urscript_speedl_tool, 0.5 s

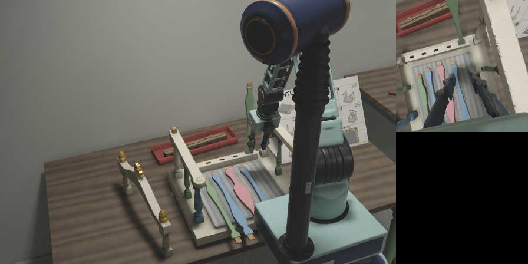R 172 1009 1387, -9 95 29, 95 -1 32, 38. Base. Camera 1169, -3 56 83, 100 5 0

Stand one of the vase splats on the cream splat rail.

speedl(in_tool([-0.129, -0.033, 0.039, 0.01, -0.71, 0.00]), a=5)
rq_move(185)
set_base([0.000, 0.000, 0.000])
